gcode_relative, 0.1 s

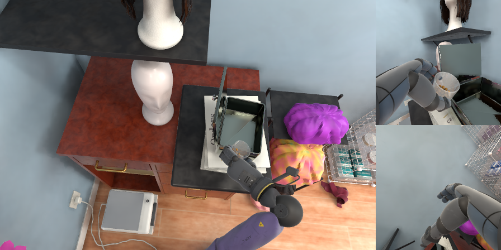R 494 -165 1123, 71 71 1, 70 -70 -11, 83, tips 17 -11 104, 26 92 107, 7 92 107. L 513 167 957, 71 7 -70, -21 -93 -30, 43, tips 17 -8 106, 26 -67 106, 7 -67 106. Camera 273 307 1601, 45 1 -89, 9 -100 3

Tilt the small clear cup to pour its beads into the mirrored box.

T2 G91 G1 X0.0 Y0.0 Z0.0 A0.2 B0.2 C0.0 S28.3
